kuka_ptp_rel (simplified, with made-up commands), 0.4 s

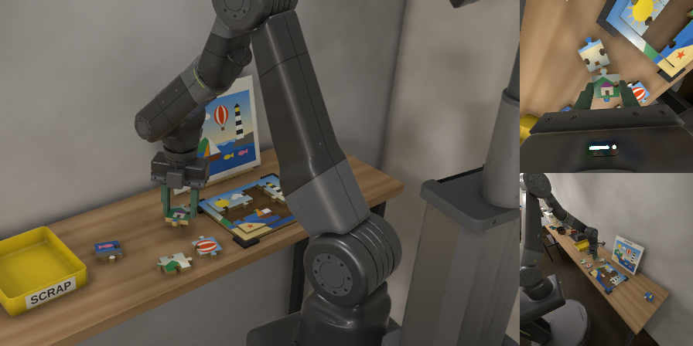R joints -20 37 97 1 45 60, 504 94 59, 2 1 -100, -65 -76 -2, 47. Torso joints 418. Base. Camera -574 586 822, 73 -47 -49, -51 -86 5

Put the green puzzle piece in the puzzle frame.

PTP_REL {A1 10.66, A2 -0.88, A3 1.87, A4 0.23, A5 -0.52, A6 -44.00}
GRIP(41.2)
